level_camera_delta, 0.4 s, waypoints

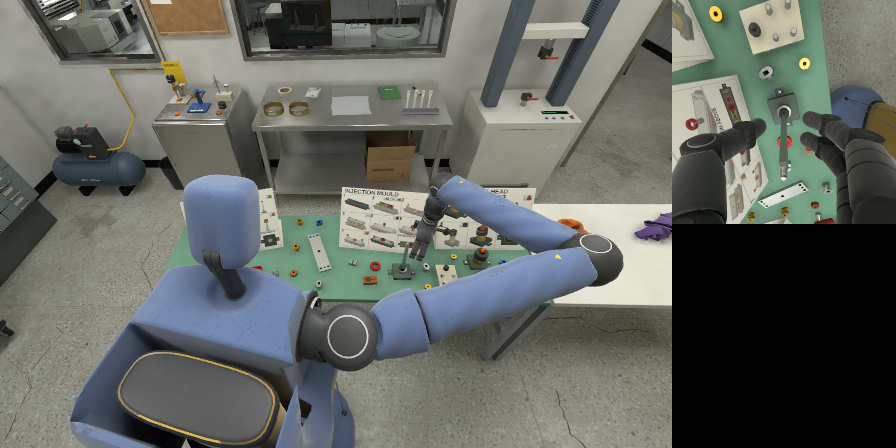R 301 1034 782, -9 100 3, -35 0 -94, 46, tips 0 -35 177, 15 33 178, -15 33 178. Base. Camera 2012, -3 74 67, 100 3 0

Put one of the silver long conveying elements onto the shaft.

R571640526497495490501t500500500i500500500m500500500 B500500500
